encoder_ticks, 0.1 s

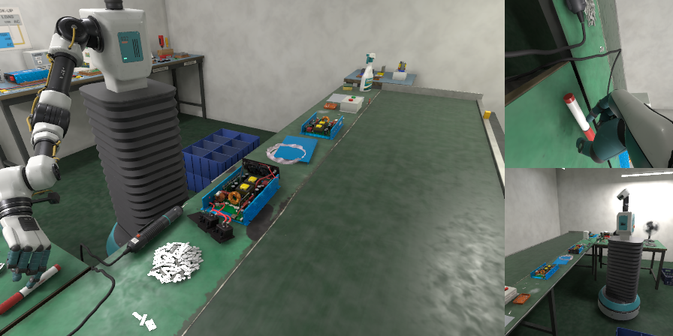R joints 32 32 53 32 -38 -54, 583 -585 27, 22 -53 -82, 93 36 1, 17, tips 15 24 124, 15 69 126, 6 44 74, -10 40 66, -22 39 60. Torso joints 330. Base. Camera 1264 -561 556, -61 63 -48, 72 69 0
2414,2417,2653,2408,1620,1435,17,15,24,124,15,69,126,6,44,74,-10,40,66,-22,39,60,330,0,0,2048

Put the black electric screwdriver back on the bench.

2404,2422,2663,2411,1619,1439,17,15,24,124,14,69,125,6,44,74,-10,40,66,-21,39,60,330,0,0,2048
